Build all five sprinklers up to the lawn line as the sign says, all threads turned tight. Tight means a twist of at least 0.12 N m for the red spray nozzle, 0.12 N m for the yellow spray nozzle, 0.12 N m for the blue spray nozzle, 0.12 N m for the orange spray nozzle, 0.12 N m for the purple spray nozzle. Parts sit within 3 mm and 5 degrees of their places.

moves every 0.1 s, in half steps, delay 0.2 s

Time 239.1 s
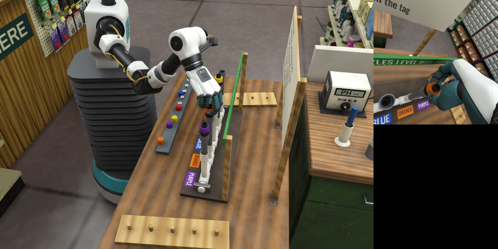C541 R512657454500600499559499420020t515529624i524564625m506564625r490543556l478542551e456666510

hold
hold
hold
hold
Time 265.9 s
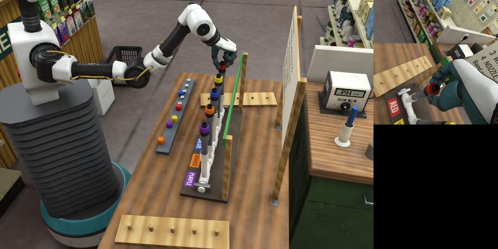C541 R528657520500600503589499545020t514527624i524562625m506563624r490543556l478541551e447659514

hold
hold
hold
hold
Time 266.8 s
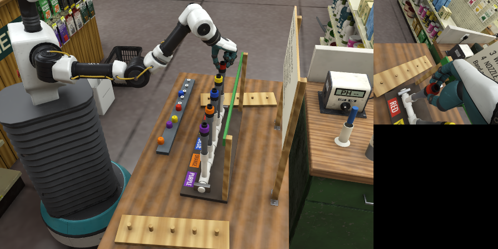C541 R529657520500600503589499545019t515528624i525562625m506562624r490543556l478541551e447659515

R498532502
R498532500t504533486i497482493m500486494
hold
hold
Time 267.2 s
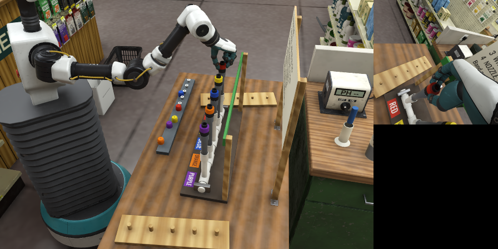C541 R528658520501600504589497545019t514528624i524562625m506563624r490543556l478541551e447661514

hold
R500512502
R500498502
R498496502
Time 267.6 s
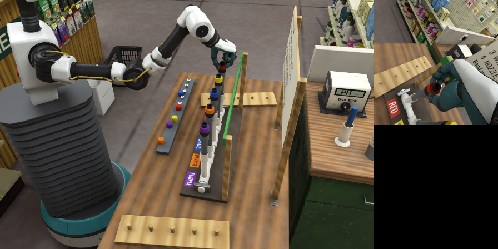C541 R528658520501600504589498545019t514529623i524562625m506563624r490543556l478541551e447660514

hold
R496498502
hold
hold
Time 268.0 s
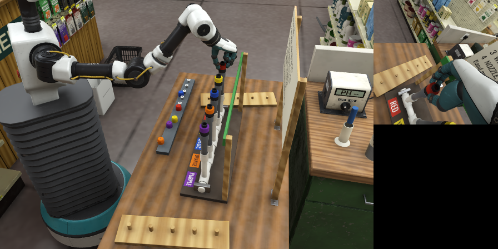C541 R529658520499600503589499545019t515528624i524563625m506563624r490543556l478541551e447659515

R496496502t502517495i498491497m499492497
R496494502t501500500i500499500m500499500
R496492502t500498500i500502500m500502500
R496490502t500497500i500504500m501504500
R494478502t500497500i500504500m500505500
R494462502m500503500
R492454512t500499500i500503500r500499502l500499501
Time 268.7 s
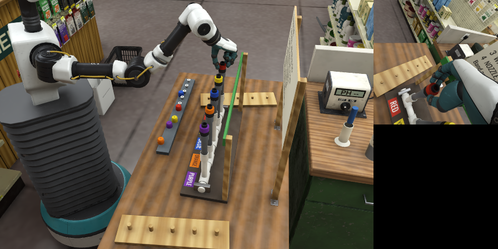C541 R529656520499600503589499545027t515524624i525566625m507567625r490543556l478541551e448657515

R486454526500498500500m500501500r500497503l500499503
R479466550498496500500t500501500i499501500r500498506
R473480568498494498500l501499505
R469506586498492500500r500500503
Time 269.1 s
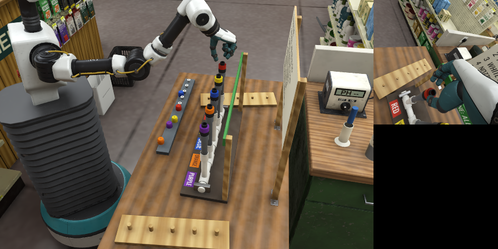C541 R526648524499600503589499546030t515523624i524569626m506569625r490540560l478540554e448652519

R465528590500490500500r500500502l500500503
R465550590500488500500r500500502l500500502
R467560584498488500500r500500502l500500502
R467568582498488500500r500500502
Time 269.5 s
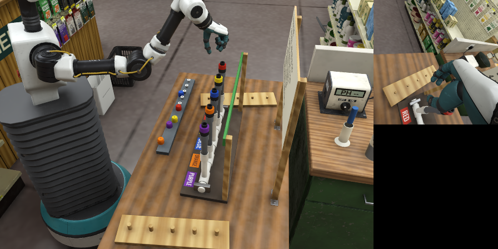C541 R520655544500600502585499553029t515524624i524569626m506569625r490540564l478540558e447662528

R467570578500488500500r500500502
R467574576500488500500
R467574574500490500500
R467576574498490500500
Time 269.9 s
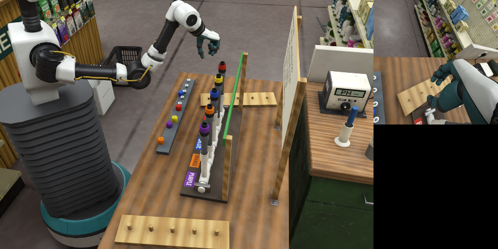C541 R514668558500600501581500559029t515524624i524569626m506569625r490540566l478540559e442677535

R465576572498488500500
R461580571500488500500
R459580567500488500500
R457582563500488500500
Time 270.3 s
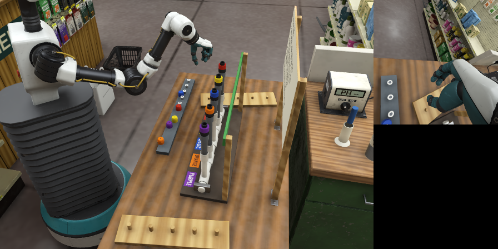C541 R507684572500600500576500565029t515524624i524569626m506569625r490540566l478540559e434690543

R455580559500490500500
R457582553500490500500
R463576544500492500500
R474564530500494500500
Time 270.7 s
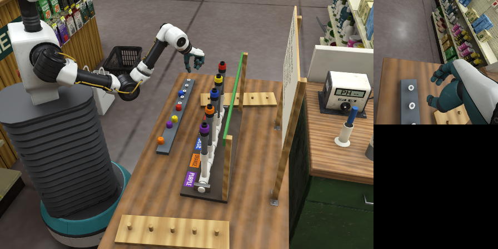C541 R499701584500600500571500570029t515524624i524569626m506569625r490540566l478540559e423701550

R484544516500496498500
R492522506
hold
hold
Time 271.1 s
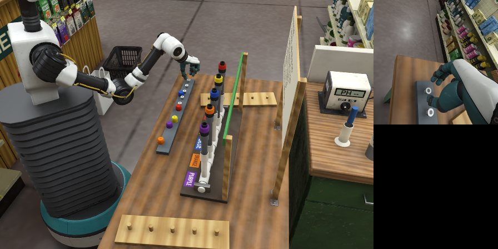C541 R495712588500600500569500573029t515524624i524569626m506569625r490540566l478540559e417707551

R498508502t500504501i500494500m500496501
R498518502
R498522500t500505500i500494500m500495500
R498516500t500506500i500494500m500494500
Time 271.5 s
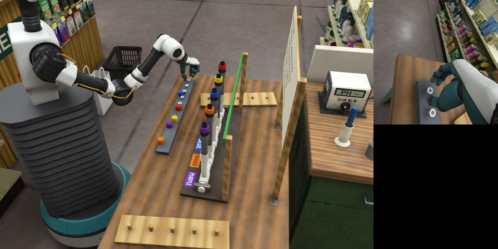C541 R495714589500600500569500573023t515527625i524565626m506566626r490540566l478540559e416708551

R498510500t500506500i500494500m500494500
Rt500505500i500494500m500494500
R498500500t500506500i500494500m500494500
Rt500501500i500493500m500494500
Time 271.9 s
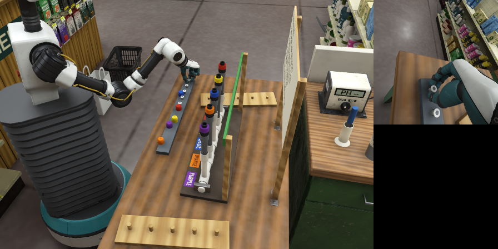C541 R495717588500600500569499573010t515533625i524558626m506559626r490540566l478540559e415709550

Rt500504499i499497499m500498499
Rt501507498i499497498r500500498l501500499
Rt501507498r500500497l501500498
Rr500500497l500500497
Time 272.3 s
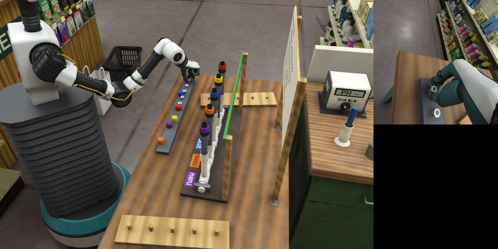C541 R495717588500600500569500573006t515535625i524555626m507557625r490540565l479540559e415709550

Rm500498499r500500497
hold
hold
R496482502
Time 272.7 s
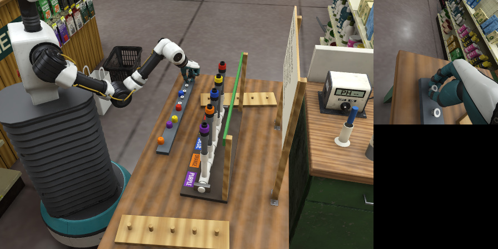C541 R495717588500600500569500573005t515535624i524555626m507557625r490540562l478540556e415709550

R498468500
R502452496r500501499l501501499
R508442490500502500500
R518424476500506500500
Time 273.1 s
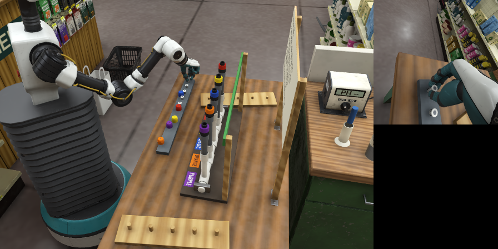C541 R495713588500600500569500573005t515535624i524555626m507557625r490541561l479540556e417707551

R528410462500510500500
R535404452500512500500
R539402447500512500500
R539402445500512500500
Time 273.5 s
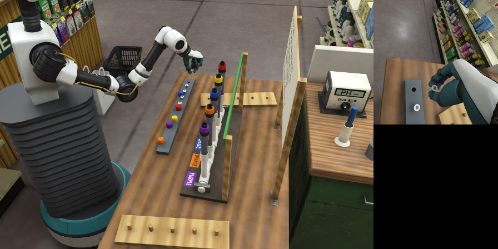C541 R501697581500600500573500569005t515535624i524555626m507557625r490541561l479541555e426698548

R537400444500510500500
R533404442500510500500
R533404438500510498500
R531404438500510498500
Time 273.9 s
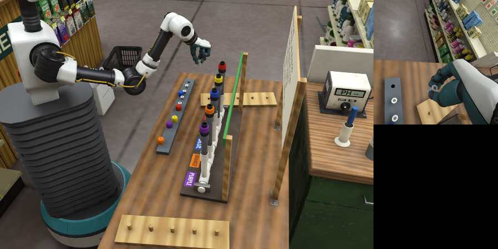C541 R509677570500600500578500563005t515536624i524555626m507557625r490541561l479541555e437684543

R531406436498510500500
R529408432498510500500
R529412428500510498500
R529418422500510498500
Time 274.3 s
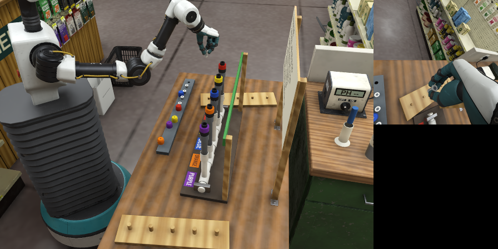C541 R517659556500600500582500557005t515536624i524555626m507557625r490541561l479541555e444667537

R529426416500512500500
R527440406500512500500
R525458400500512498500
R521480402498510498500
